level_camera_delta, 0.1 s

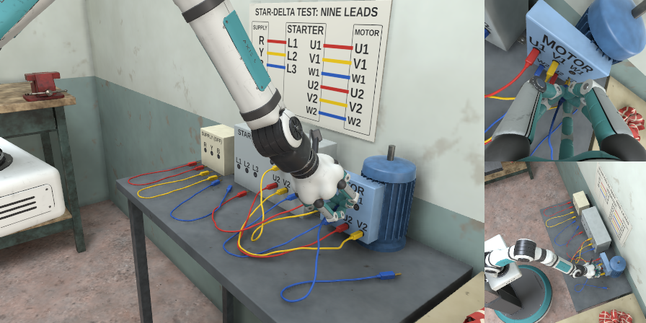R 203 372 745, 58 72 39, 35 21 -91, 7, tips 0 -11 140, 6 -3 138, 6 7 139, -3 13 141, -11 -9 141. Base. Camera 493, 0 35 94, 100 0 0

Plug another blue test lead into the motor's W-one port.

R506503505500500500493t500512492i484506487m489484486r508478482l522514482 B500500500
